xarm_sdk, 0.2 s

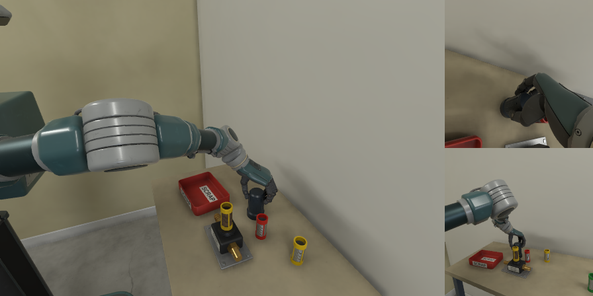R 691 -64 68, 0 -1 -100, 96 -27 0, 39, tips 15 18 124, 22 69 125, 5 76 126, -13 70 122, -28 69 109. Base. Camera 455 -589 535, 21 86 -46, 97 -24 -1
arm.set_servo_cartesian([690.6, -63.7, 68.1, 179.9, 0.4, 74.2])
arm.set_gripper_position(347)
arm.move_thumb(15.0, 17.9, 124.3)
arm.move_index(21.6, 68.5, 124.6)
arm.move_middle(5.0, 75.8, 125.7)
arm.move_ring(-13.3, 70.4, 121.8)
arm.move_little(-27.8, 68.9, 109.0)
base.move(0.0, 0.0, 0.0)

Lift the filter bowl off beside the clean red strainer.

arm.set_servo_cartesian([689.5, -63.7, 65.0, 180.0, 0.4, 74.3])
arm.set_gripper_position(366)
arm.move_thumb(15.0, 16.9, 124.3)
arm.move_index(20.6, 70.5, 124.6)
arm.move_middle(5.0, 77.8, 125.7)
arm.move_ring(-13.3, 72.4, 121.8)
arm.move_little(-27.8, 71.9, 109.0)
